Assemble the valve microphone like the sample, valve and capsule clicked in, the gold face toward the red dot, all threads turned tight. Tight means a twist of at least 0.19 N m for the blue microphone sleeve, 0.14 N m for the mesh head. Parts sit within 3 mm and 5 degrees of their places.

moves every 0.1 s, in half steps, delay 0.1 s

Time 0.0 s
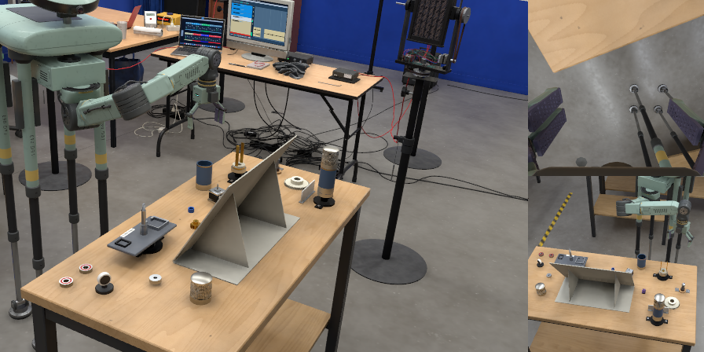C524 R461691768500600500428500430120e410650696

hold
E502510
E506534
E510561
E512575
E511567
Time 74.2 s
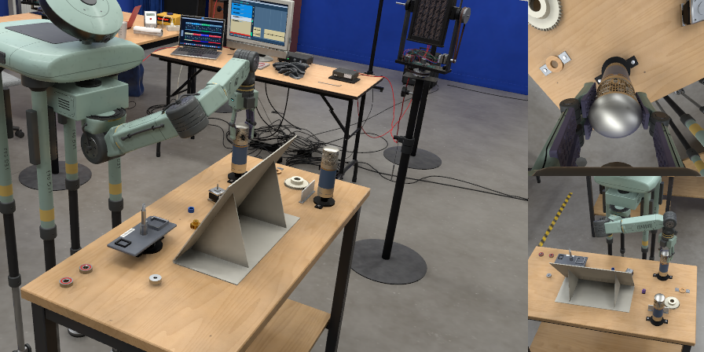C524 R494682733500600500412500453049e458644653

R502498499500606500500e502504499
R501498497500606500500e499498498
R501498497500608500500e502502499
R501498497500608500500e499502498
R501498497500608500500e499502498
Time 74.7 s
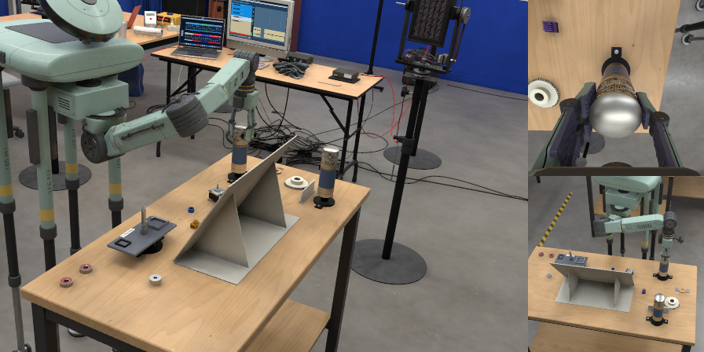C524 R494682733500600500414500550049e458643653

R501498497500608500500e502504499
R501498497500606500500e499498498
R501498497500606500500e501504497
R499498498500608500500e501502497
R499498498500606500500e499500498
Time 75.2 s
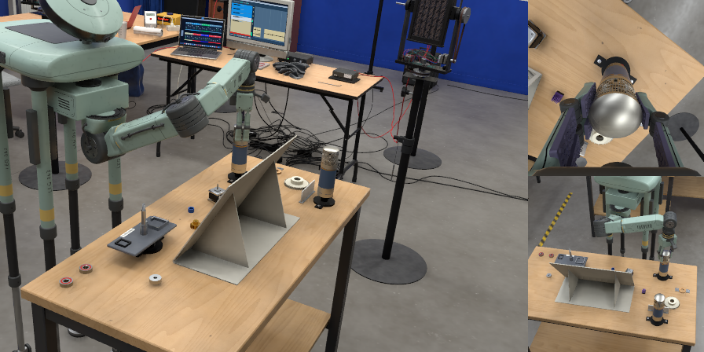C524 R494682733500600500498500600049e458643653

R499498498500608500500e501504497
R499498498500608500500e499500498
R499498498500606500500e502504499
R499498498500604500500e494494499
R499498498500604500500e486478500
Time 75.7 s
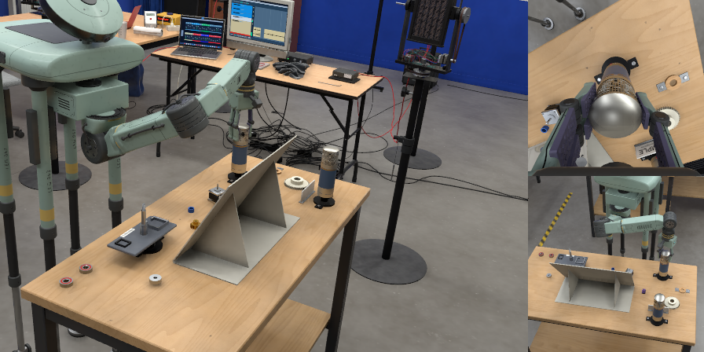C524 R494682733500600500584500554049e458644653

R499498498500592500500e494492499
R499498498500576500500e497496499
R500498500500544500500
hold
R500498500500502500500
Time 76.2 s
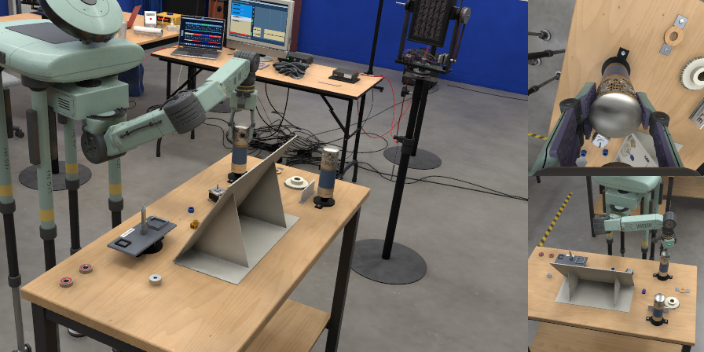C524 R494682733500600500600500491049e456641653

hold
R500498500500498500510
R500498500500488500500
R500498500500472500500
R500500500500440500500
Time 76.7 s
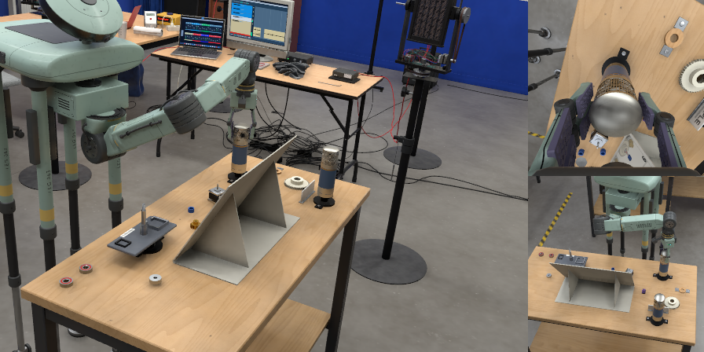C524 R494682733500600500600500498059e456641653

R500502500500410500500e524540501
R500502500500396500500
R500500500500394500500
R500500500500394500500e514524503
R500500500499392498500e508514502
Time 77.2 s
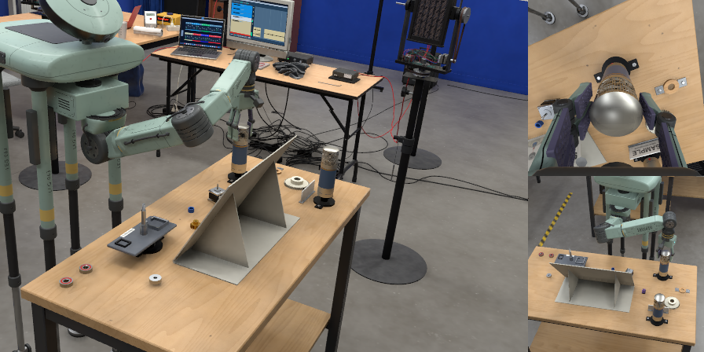C524 R494682733499600500566500575059e461650654

R498500501499392498500e503504501
R498500501500394500500e501502502
R500500500500392500500e500500500
R500500500500392500500e502504499
R500500500500392500500e500500500
